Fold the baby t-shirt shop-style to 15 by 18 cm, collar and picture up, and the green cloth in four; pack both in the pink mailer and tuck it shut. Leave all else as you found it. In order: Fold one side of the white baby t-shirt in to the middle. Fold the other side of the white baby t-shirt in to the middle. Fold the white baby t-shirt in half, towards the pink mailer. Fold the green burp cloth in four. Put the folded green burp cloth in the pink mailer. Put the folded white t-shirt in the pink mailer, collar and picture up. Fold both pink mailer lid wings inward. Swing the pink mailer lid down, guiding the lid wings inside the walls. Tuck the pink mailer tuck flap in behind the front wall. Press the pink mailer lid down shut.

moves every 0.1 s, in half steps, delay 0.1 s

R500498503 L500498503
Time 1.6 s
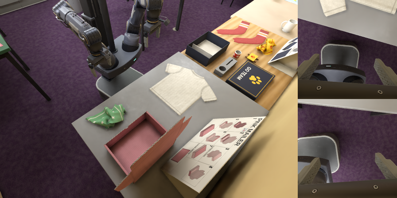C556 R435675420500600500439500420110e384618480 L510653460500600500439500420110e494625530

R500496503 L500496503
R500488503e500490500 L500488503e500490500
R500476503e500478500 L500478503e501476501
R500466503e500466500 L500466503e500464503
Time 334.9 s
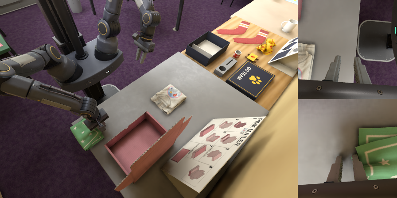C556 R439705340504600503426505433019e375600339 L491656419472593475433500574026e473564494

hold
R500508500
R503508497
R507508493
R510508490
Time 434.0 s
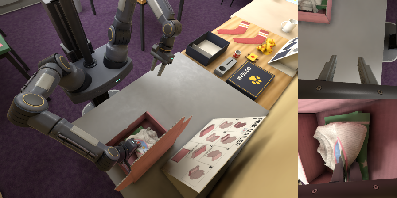C556 R492696309545579541442561447008e403613317 L513654395472593475432500574042e490563467

R494504497490500510500
R497500500
hold
R497500500
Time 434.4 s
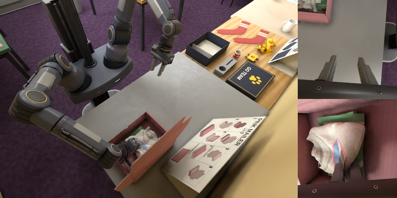C556 R491697308540584537438555443008e406610318 L513654395472593475432500574042e490563467

hold
hold
R499498501
hold
R497500503
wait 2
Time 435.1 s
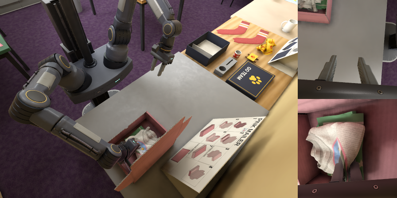C556 R491698308540584537438555443008e406610318 L513654395472593475432500574042e490563467

hold
hold
R497498500500500500510
hold
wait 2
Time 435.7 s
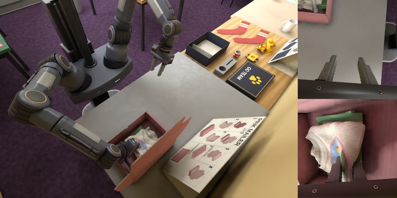C556 R490698308541584537438555443018e405611318 L513654395472593475432500574042e490563467

R501498501499500501510
R501496501
R501496504500500500510e499508496
R500496503e497506497
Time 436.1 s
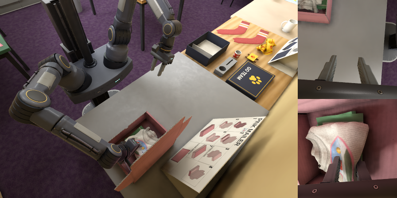C556 R491697308540584536438554443035e406610318 L513654395472593475432500574042e490563467

R500496503500500500504e501504499
R500496503500500500500
R499494501
R494490497
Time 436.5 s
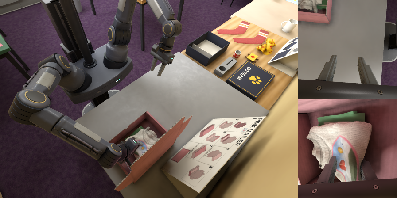C556 R491697308540584537438554443042e405611318 L513654395472593475432500574042e490563467

R491482494
R487478493
R486476492501500499500
R484476487504500496500
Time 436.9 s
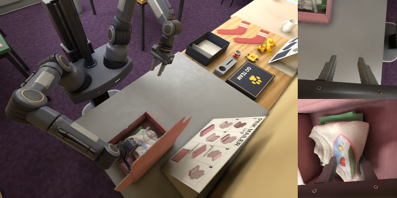C556 R489694307540584537438554443042e404609318 L513654395472593475432500574042e490563467

R481478485506500494500
R480478483507500493500
R480480486506500494500
R480482483503500494500
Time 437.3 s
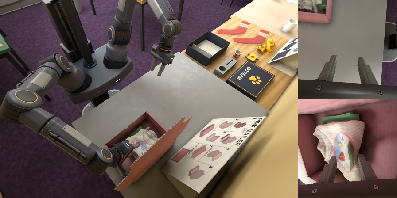C556 R486689304544581540440559446042e400609318 L513654395472593475432500574042e490563467

R480486483
R479488482501500499500
R481486488
R484484490
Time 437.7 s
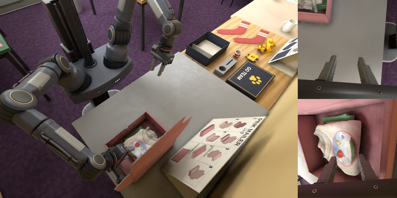C556 R482687300545579541441561447042e396609317 L513654395472593475432500574042e490563467

R489474494497500503500
R491464497490500510500
R494456503485500516500
R493450507483500517500
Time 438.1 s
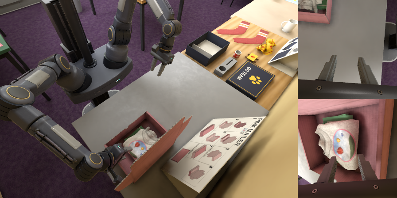C556 R480681298542583538439556444042e395605319 L513654395472593475432500574042e490563467

R495452514485500519500
R497460520485500519500
R505464532483500517500
R509468545483500517500
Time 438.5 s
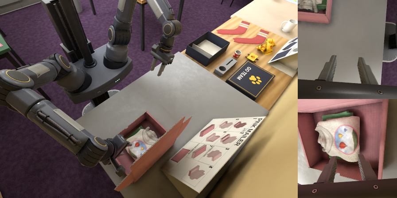C556 R479673301532590529433543439042e398595325 L513654395472593475432500574042e490563467

R516470555485500519500
R521472559485500519500
R521476559485500519500
R519478558483498517500
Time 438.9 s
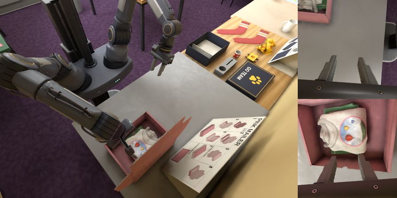C556 R482667312519597517428525435042e403586333 L513654395472593475432500574042e490563467

R516484546483500517500
R512488534485500516500
R506494520489500514500
R503496508
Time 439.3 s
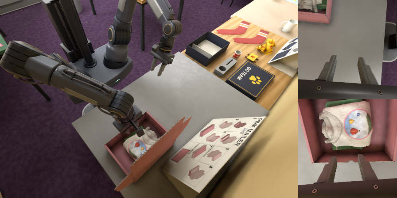C556 R486664321507600506426509433042e410581341 L513654395472593475432500574042e490563467

R499498501
L499498501
hold
R497498500500494497500 L499500499501500499500
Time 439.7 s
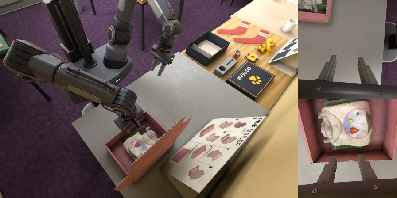C556 R486663321505600505426507433042e412581342 L513654395472593475432500574042e490563467

R493498496500484494500 L497500494503500494500
R489496489501474493497 L497502486506500491503
R481494482501472493500 L497502477507500493500
R476492476501472493500 L495506468507500493505
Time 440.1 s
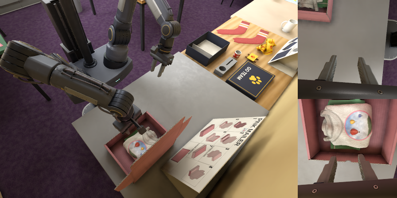C556 R485663320508600506436510424042e410581341 L513654393476594477432500574042e490563466

R468490469501472493500 L495508462507500493500
R467488465501472493500 L494508455507500493500
R467488462501472493500 L495510451506500491500
R466488461501472493500e467512479 L495512445506500491504e501504439
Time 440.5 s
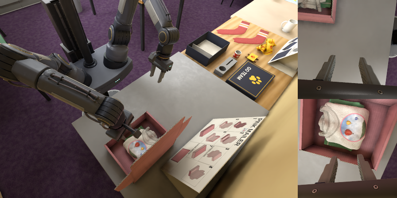C556 R479661313511599509453513413039e403582338 L513656385480596482432500574047e491564458

R464488459501472493497 L498512445504500493500
R464488459501472493500 L496512443506500494500
R470490462501472493500 L496512443507500493500
R474490464500472492500 L495512445507500493504
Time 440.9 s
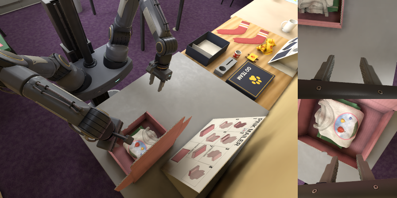C556 R472659304514598513472516405036e397584334 L512659373485598487432500574051e492565446

R477490464497472489500 L495512451506500491500
R478490459496472487500 L497514455506500491500
R480488452494472486500 L498514456506500491500
R482490449494472486497 L499516452507500493503
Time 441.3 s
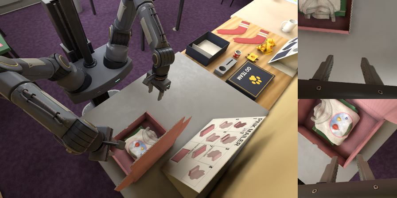C556 R467657296519597514493516402036e393586331 L512662362491599492432500574055e491569434

R485488444494472486500 L499516449507500493500
R486488442494472486500 L498518448506500491500
R486490442496472487500 L498518448506500491500
R488490446494472486500 L499520446507500490503
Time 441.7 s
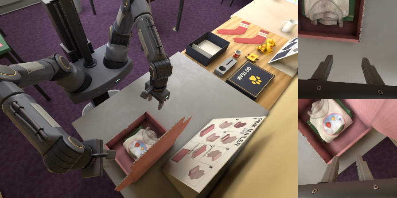C556 R464655284526595515514512402033e390591327 L512665351496600496433500574058e490573422

R492490451494472486500 L501520450508500491500
R494490455494472486500 L499520452507500493500
R495492462496472487500 L498520453506500491500
R497494472496472487497 L498522459506500491503
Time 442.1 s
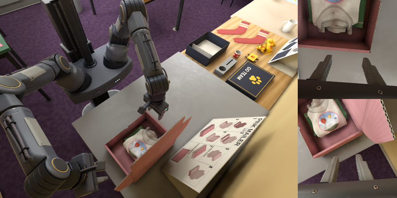C556 R463654273532593518534507406033e392598322 L512670340502600502432499574061e487581410

R498494482494472486500 L498522465507500490500
R498496490494478489500 L500522472506500491500
L498522479507500493500
L498522487506500494500
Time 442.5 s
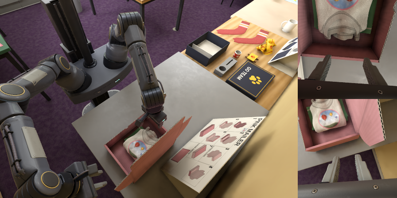C556 R462653269536591521551500414030e393603319 L511675333508599507432500574064e485589400

L497522492
L497526494
L499528496
L497530497
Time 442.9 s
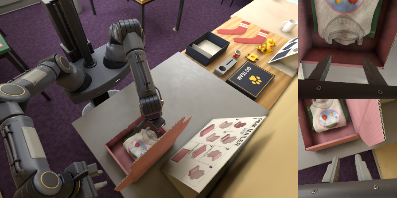C556 R462653269536591521551500414030e394604319 L511680330510599510433500574064e483594396

L497526497
L499522499
L500516500
hold
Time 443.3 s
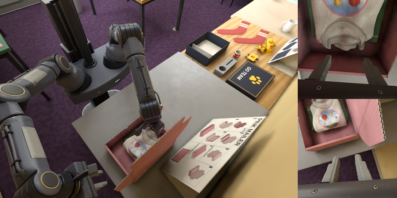C556 R462653269536591521551500414030e394604319 L510685329510599510433500574064e484597394

L500502503
L500500503
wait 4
R500498506
hold
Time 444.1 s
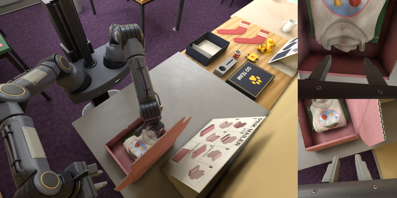C556 R462653269536591521551500414030e394604319 L510686329510599509432500574064e484598394

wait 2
L500502503499500501505
L501508501497500503509
L504516501497500503500
L506524500497500503510
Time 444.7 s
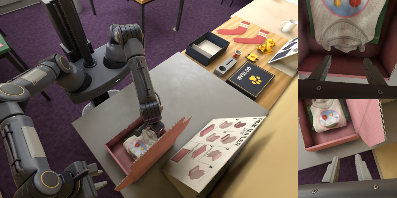C556 R462653269536591521551500414030e393603319 L510687329509599509432500574066e484598394

L506528500496500504500
L504528499496500504504e506516491
L506528500496500504500
L503526500
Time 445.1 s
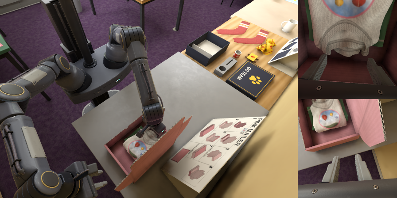C556 R462653269536591521551500414030e393603319 L512693329507600507432500574080e486601393

R500498503 L503524503497500503500
L499522501
L500522503
L500522503
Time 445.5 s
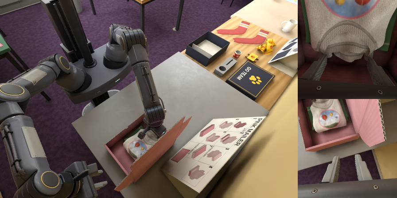C556 R462653269536591521551500414030e393603319 L512698328505600505433500574080e487603392

L500520503
L499518501
L500512503
L501508501
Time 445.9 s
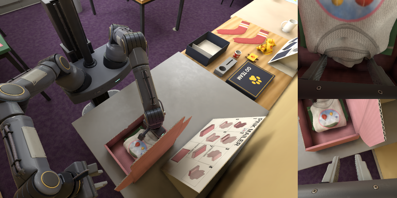C556 R462653269536591521551500414030e393603319 L512703328505600505433500574080e488605391

hold
L500500503500500500505
hold
hold
hold
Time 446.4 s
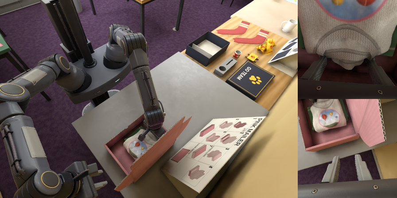C556 R462653269536591521551500414030e393603319 L512704328505600505433500574080e488606390

hold
hold
L499500501499500499505
hold
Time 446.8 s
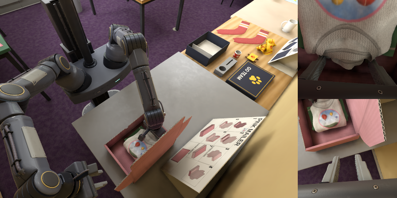C556 R462653269536591521551500414030e393603319 L512704328505600505433500574085e488606390

L500498503500500500505
hold
L500498503500500500505
hold
